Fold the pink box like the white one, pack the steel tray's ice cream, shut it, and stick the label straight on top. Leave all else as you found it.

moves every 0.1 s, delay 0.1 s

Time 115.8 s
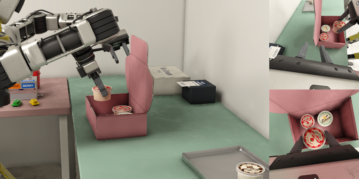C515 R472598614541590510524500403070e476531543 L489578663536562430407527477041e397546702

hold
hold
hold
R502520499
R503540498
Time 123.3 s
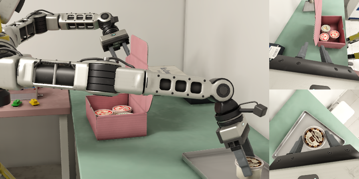C515 R572615499539590483461500408071e479557503 L489578663536562430407527477041e397546702

R467486521500494500500e479478463
R460490526500493501500
R455492529500492501500
R454492530500492501500
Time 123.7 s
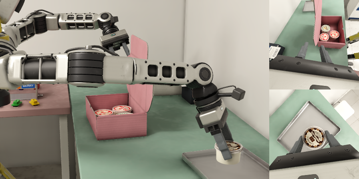C515 R558608507540590486469500405071e470548487 L489578663536562430407527477041e397546702

R453492530500492501500
R453492530501492500500
R453492530501492500500
R453492530500492501500
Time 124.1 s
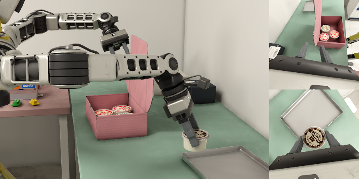C515 R538604520542590492480500402071e462547477 L489578663536562430407527477041e397546702

R454492531500492501500
R454492531500492501500
R454493530500492501500e497494499
R454492530500492501500e500491503
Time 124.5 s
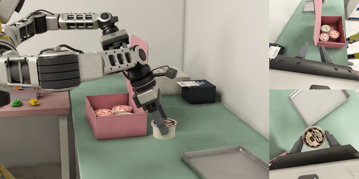C515 R518601532543590496491500400071e458547473 L489578663536562430407527477041e397546702

R456493533500492501500
R460495536500492501500
R466497540500492501500
R472498544500493500500
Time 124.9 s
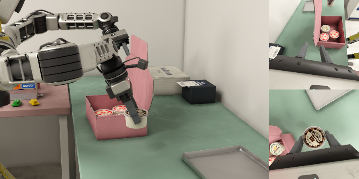C515 R499598546542591501503500400071e459543476 L489578663536562430407527477041e397546702

R476500547500493500500e525481540
R478501548500493501500e524482546
R479501549500494501500e522485549
R479502550501494500500e519488552
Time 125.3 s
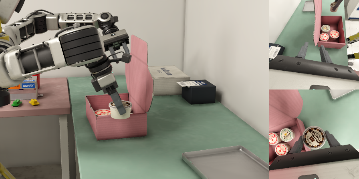C515 R488597566542591505514499401071e470535492 L489578663536562430407527477041e397546702

R480501550501494500500e515491552
R480501549500494500500e511493552
R485501534500495500500e506496537
R493500514
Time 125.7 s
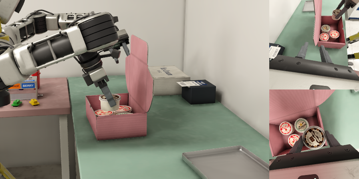C515 R479598588541591509522500402071e476531516 L489578663536562430407527477041e397546702

hold
hold
R501500500
hold
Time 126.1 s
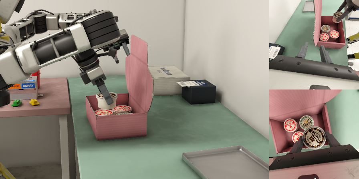C515 R477598591541591510524500403071e477530519 L489578663536562430407527477041e397546702

hold
R500503500
R501520500
R502538501
R501544501
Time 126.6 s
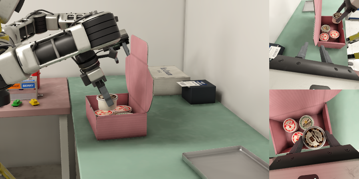C515 R478602591541591510524500403071e478532520 L489578663536562430407527477041e397546702

R500540500
R500530500
R500519500500499500509
R500509500
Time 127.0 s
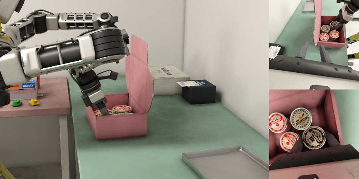C515 R478619592541591510524500403071e481542524 L489578663536562430407527477041e397546702

hold
hold
R500496500
R499478499501501501500
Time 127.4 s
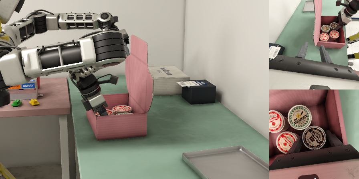C515 R478621592541591510525500403080e481543525 L489578663536562430407527477041e397546702

R499459498501502501497e492474488
R499453496502503502500
R500458494503504504497
R505470488505506506500
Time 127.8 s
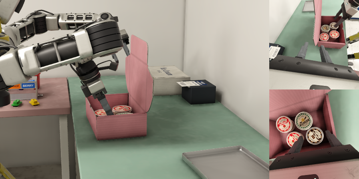C515 R478607591540591511522502403077e479535520 L489578663536562430407527477041e397546702

R509481482506509508500
R511489478507511510500
R512493476508511511500
R513495475509511511500
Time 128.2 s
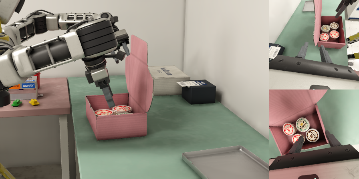C515 R481597584530594515509513401074e475534505 L489578663536562430407527477041e397546702

R513494475509512511497
R512494475509512511500
R513495475508512511500e482510467
R513495475508512511500
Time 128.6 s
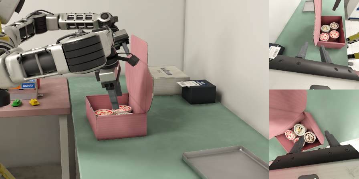C515 R486594573518595524489526404071e469541488 L489578663536562430407527477041e397546702

R513494475508512510497
R513494475509512510500
R513493476509512511500
R514493478509512511500
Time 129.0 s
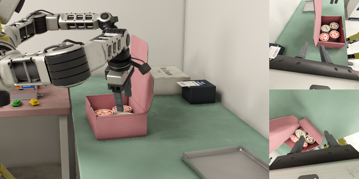C515 R492592562508594534467535412068e461546476 L489578663536562430407527477041e397546702

R516494480508511511500
R519495486508511511500
R522495494509512511497
R525495501509512511500
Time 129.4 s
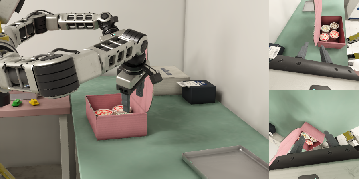C515 R499589553499589546447538424068e457549471 L489578663536562430407527477041e397546702

R527495505508512511500 L501500498500500501500
R528495506508512510500 L504501488498500507500
R528495506509512510497e511498511 L508502477497500512497e524503491
R527496507509512511496e511498512 L510503471497500514500e528506489
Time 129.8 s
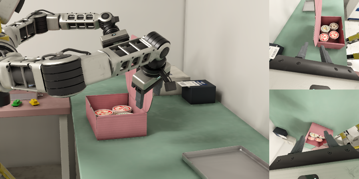C515 R510587555494582557428536441065e461550475 L490578661533562429406523476041e399546701

R525495510509512510500 L510503471497500513497e527507488
R522495515509512510500 L508502471497500511500
R520495519509512511500 L507502470498500508497
R518495521509512511500 L507501470498500507500
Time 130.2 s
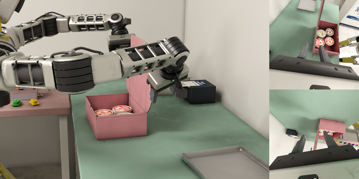C515 R521584559493572569414530460061e466550481 L494579648521564426403504476035e411548696

R516496520508511510500 L507501472498500506497
R510497513505507506500 L504501482
R503499505
hold
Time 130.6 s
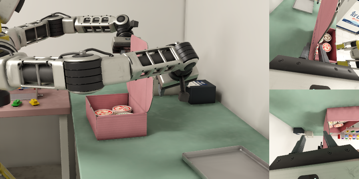C515 R528583567494563577405521476061e470551486 L496580637515564425403495476029e417548692

hold
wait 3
R500500499
hold
hold
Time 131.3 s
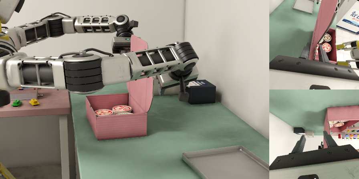C515 R528583567494563578405521476061e470551486 L496580637516564425403495476029e417548692

hold
R492500513500500501500 L500500499500500500471
R484501523499500503500
R476501517498500506500
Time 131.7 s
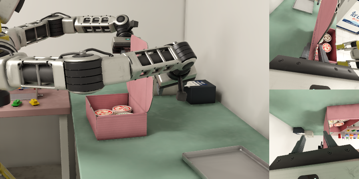C515 R525583570494563577405520476061e470551486 L496580637516564425403495476011e417548692

R471501505498500508500
R470501503498500509500
R471501510498500509500e496495496
R475502518498500509500e501494503 L501499499
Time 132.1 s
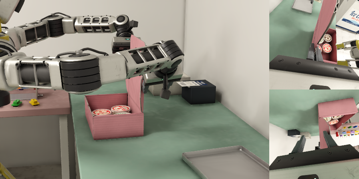C515 R514584574487565575403508476061e468551484 L496580637515564425403495477002e417548692

R479502522499500508491e505495508
R485501525499500507500e508497512
R490501526499500505484e509499514 L501500499500499499500
R495501525e509498515 L501500499
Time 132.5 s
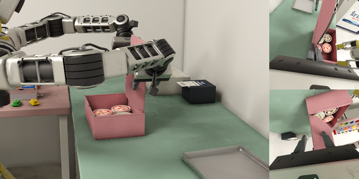C515 R506584583479565574403497475040e470548487 L496580637515564425403495476002e417548692

R499500523500501500482
R502500518
R502500514501500500478
R503500508
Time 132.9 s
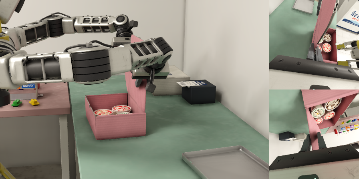C515 R506584591480565573403496476009e473547492 L496580637516564425403496476002e417548692

R502500505 L501499497500499500521
hold
hold
hold
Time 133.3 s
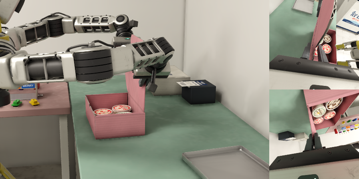C515 R506584593479564573403496475005e474548495 L496580637516564425403496476023e417548692

L499500504
R499500499501500498500 L493500522501500498500
R498500499501500496500 L487501541501500496500
R496500499501500495500 L484502550501500495503
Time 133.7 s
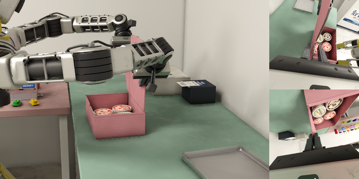C515 R506584592480564574403498475005e474548494 L494580643517564425403498476023e415549694

R496500499501500495500 L486504550501500495518e478503513
R496500499501500495500 L495506542501500495500
R497500499501500495500 L507507532501500495516
R497500499502500495500 L519506517501500496500
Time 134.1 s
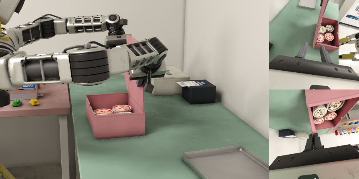C515 R504584592485564575403506476005e473548491 L490581662523564426403506475055e406551699

R497501499502500495500 L525502505502500496500
R497501499502500495500 L519500493502500495500
R497501499502500495500 L509500485501500495500
R496501499501500495500 L500500482501500495500
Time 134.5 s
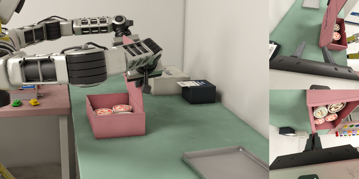C515 R503585592489564576404513476005e471548489 L498583663527564428404513476057e412552696

R496501499501500495500 L494500482501500495503
R496501499502501495500 L482502484501500495500e475499513
R497501499502501495500 L473504485501500495500e470498515
R497501499502501495500 L472506481501500496500
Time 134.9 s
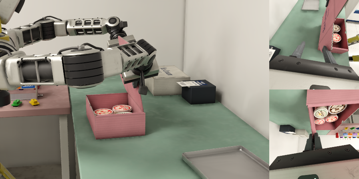C515 R501585591493563577405520475005e469548486 L494583657532562429405521476060e406553699

R498501500502501495500 L476508476501500496500
R498502500502501495500 L483507472501500496500
R497502500502502494500 L488507471502501495492
R494504499503502490500 L491508470503501490500
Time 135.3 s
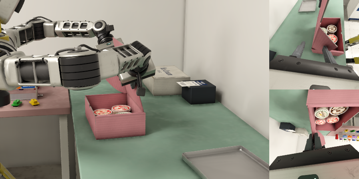C515 R499585591498562578407528475005e468548484 L485585646537561430407528476060e396553704

R490506498504501485500e488498485 L493509470504500485488
R488508497504501482500 L495507473504500483500
R487509497504500482500 L496506477504500482482
R488510498504500482500 L497506482504500482500e491501503
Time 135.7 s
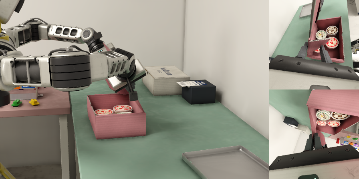C515 R495588589513556582416550479005e463548478 L482588635550556434416549479027e392555705

R489510499505500483500 L496508485504500483477e493500502
R489510500505500484500 L496507491504500483500e492502502
R489510501505500486500 L494510494503501485500e490504503
R491506502504500491500 L496506495501500490500
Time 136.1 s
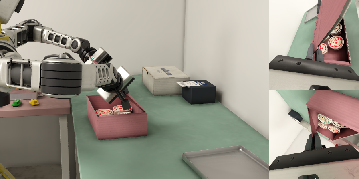C515 R491592588527546585433572482005e459551473 L480591631563546437431571484006e387555706

L499503496499500496500
hold
L502500497
L502500497498500500514
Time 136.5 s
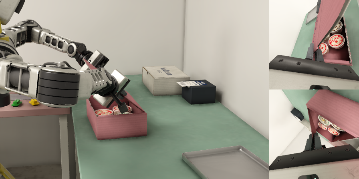C515 R490593587530543585437576483005e457555471 L478592630565543438436576486006e385556706

hold
hold
L502501500499499500500
L501500501499499500516
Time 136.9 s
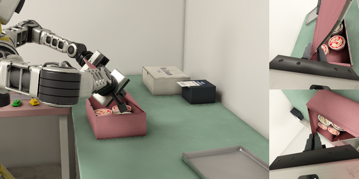C515 R489592588529543585437575483005e458555472 L479592629565542437436575485020e386556706

L498502503
L493506507500500500510
L491507514
L490506519
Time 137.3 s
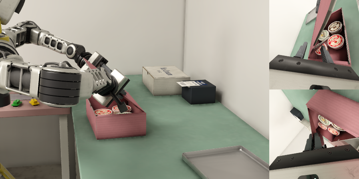C515 R489592588529543585437576483005e458555472 L477594631565542437436575484046e384557707

L492503527
L493500533500500500507
R500501500 L490486524502498503500
L486469508505495507500
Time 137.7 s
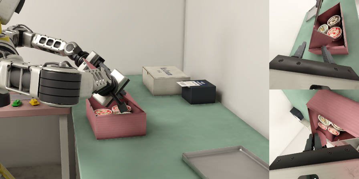C515 R489592588529543585437576483005e458555472 L473595644565543438436575484053e373561707

L486459497507493509506
L487457494508492510500
L489457490508492511509e514475498
L493460484508492511500e527470496
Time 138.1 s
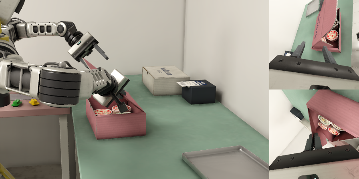C515 R489592588529543585437576483005e458555472 L467577642564557450428567484068e370555707

L497467476508492511506
L502475469508492511500
L506484463508493511504
L508493457507493511500e553458471
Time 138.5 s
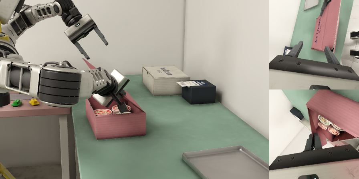C515 R489592588529543586437576483005e458555472 L466564631559573465419557483078e384541704

L511499454506493510500e552459463
L512501452506493509500
L513502452506494508500
L515503452505495507500
